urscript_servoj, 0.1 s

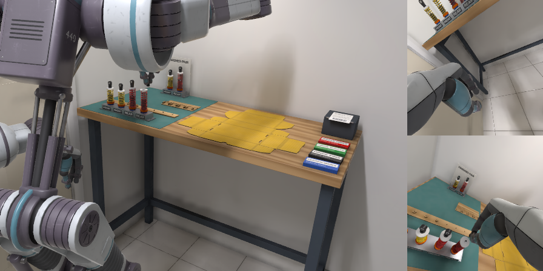R joints 122 27 -105 129 57 -103 128, 582 -15 1014, 6 -3 -100, 88 -46 7, 0, tips 21 47 153, 24 69 155, 9 56 79. L joints -22 25 -17 141 -16 -58 36, 273 169 688, 0 0 -100, -100 0 0, 20, tips 22 -38 153, 30 -78 154, 6 -78 154. Torso joints 473. Base. Camera -753 -479 1333, 92 16 -36, 19 -98 6
servoj([2.1344, 0.4793, -1.8393, 2.2490, 0.9926, -1.7890, 2.2404]) # right
rq_move(255) # right
set_thumb([0.021, 0.047, 0.153]) # right
set_index([0.024, 0.069, 0.155]) # right
set_middle([0.009, 0.056, 0.079]) # right
servoj([-0.3851, 0.4393, -0.2938, 2.4525, -0.2864, -1.0171, 0.6247]) # left
rq_move(213) # left
set_thumb([0.022, -0.038, 0.153]) # left
set_index([0.030, -0.078, 0.154]) # left
set_middle([0.006, -0.078, 0.154]) # left
set_torso([0.473])
set_base([0.000, 0.000, 0.0000])

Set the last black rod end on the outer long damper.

servoj([2.1942, 0.4455, -1.8560, 2.2639, 1.0383, -1.7687, 2.2556]) # right
set_thumb([0.023, 0.065, 0.147]) # right
set_index([0.027, 0.052, 0.148]) # right
servoj([-0.3846, 0.4399, -0.2935, 2.4530, -0.2851, -1.0175, 0.6247]) # left
rq_move(212) # left
set_index([0.030, -0.078, 0.155]) # left
set_middle([0.006, -0.079, 0.154]) # left
